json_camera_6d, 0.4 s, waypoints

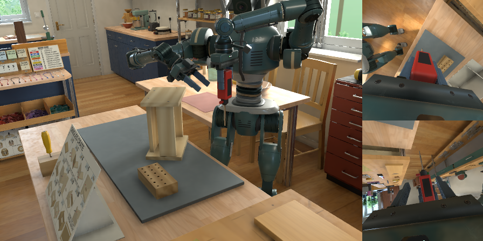R 81 -135 1288, 73 65 -19, 51 -34 79, 66. L 164 -133 1236, 8 93 35, -66 31 -68, 42. Base. Camera 737, -5 -93 -37
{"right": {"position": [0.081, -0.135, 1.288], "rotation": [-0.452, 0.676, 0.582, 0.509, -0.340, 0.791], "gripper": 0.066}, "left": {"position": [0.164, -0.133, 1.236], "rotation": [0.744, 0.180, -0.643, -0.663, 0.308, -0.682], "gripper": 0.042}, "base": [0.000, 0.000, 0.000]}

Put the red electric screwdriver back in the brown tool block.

{"right": {"position": [0.081, -0.136, 1.288], "rotation": [-0.452, 0.677, 0.581, 0.509, -0.339, 0.791], "gripper": 0.066}, "left": {"position": [0.143, -0.123, 1.248], "rotation": [0.851, 0.125, -0.510, -0.521, 0.333, -0.786], "gripper": 0.032}, "base": [0.000, 0.000, 0.000]}
